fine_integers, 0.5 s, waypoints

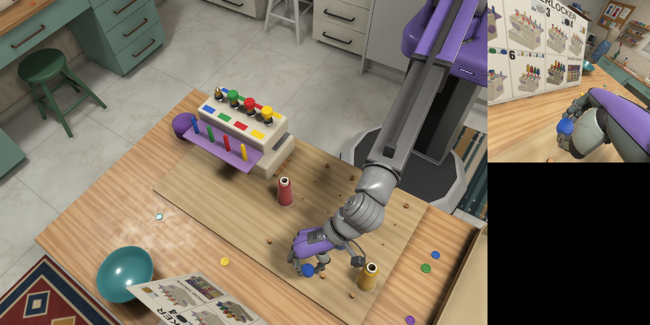R 944 85 96, 17 12 -98, 60 -80 0, 24, tips 15 27 122, 24 66 123, 6 66 123, -8 28 64, -17 31 56. Base. Camera 1230 266 1037, -37 -45 -81, -65 75 -11
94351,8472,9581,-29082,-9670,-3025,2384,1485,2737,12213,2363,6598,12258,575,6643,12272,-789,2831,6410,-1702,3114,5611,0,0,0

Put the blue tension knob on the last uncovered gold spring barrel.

87558,-6073,20184,-29077,-9853,-2869,934,1689,4577,11623,2198,5664,12008,556,5623,11893,-804,2843,6330,-1663,3114,5673,2,20,-2
